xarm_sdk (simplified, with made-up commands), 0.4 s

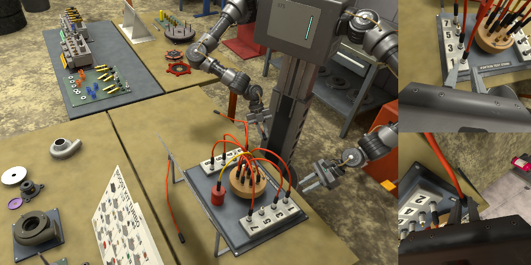R 362 87 939, 17 56 -81, -68 66 31, 15. L 522 365 946, 51 -47 -72, -67 -74 0, 28. Base. Camera 1336 498 1876, -57 -47 -68, -65 76 2
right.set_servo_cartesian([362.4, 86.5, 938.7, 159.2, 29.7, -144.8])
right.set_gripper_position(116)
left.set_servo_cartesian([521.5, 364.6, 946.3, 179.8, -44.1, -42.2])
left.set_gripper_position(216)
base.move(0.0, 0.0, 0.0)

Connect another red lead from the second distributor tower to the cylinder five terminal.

right.set_servo_cartesian([374.3, 16.4, 1006.6, 147.1, 16.4, -170.6])
right.set_gripper_position(0)
left.set_servo_cartesian([513.2, 350.3, 949.6, 180.0, -43.6, -43.9])
base.move(0.1, 0.0, 0.0)
